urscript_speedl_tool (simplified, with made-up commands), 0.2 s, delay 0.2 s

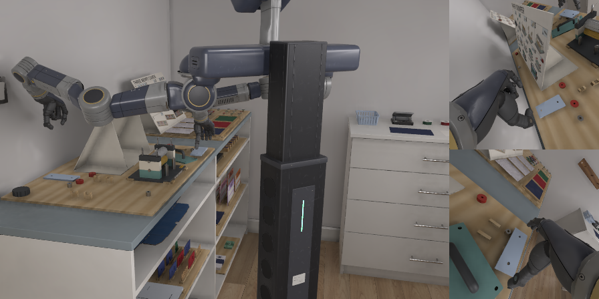R -98 513 1904, 0 100 1, 17 -1 98, 96, tips 15 -25 116, 21 118 116, 4 120 117, -13 120 113, -28 117 93. L -584 368 1576, 1 100 0, -22 0 -98, 36, tips 16 -12 113, 15 -82 113, 6 -44 75, -10 -40 66, -21 -39 59. Base. Camera 569, 0 27 96, 100 -1 0

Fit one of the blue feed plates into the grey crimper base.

right: speedl(in_tool([0.000, 0.000, 0.000, 0.00, 0.00, 0.00]), a=5)
right: rq_move(0)
right: set_thumb([0.000, 0.000, 0.000])
right: set_index([0.000, 0.000, 0.000])
right: set_middle([0.000, 0.000, 0.000])
right: set_ring([0.000, 0.000, 0.000])
right: set_little([0.000, 0.000, 0.000])
left: speedl(in_tool([0.000, 0.001, 0.201, 0.00, 0.00, 0.00]), a=5)
left: rq_move(160)
left: set_thumb([0.000, 0.000, 0.000])
left: set_index([0.000, 0.000, 0.000])
left: set_middle([0.000, 0.000, 0.000])
left: set_ring([0.000, 0.000, 0.000])
left: set_little([0.000, 0.000, 0.000])
set_base([0.000, 0.000, 0.00])
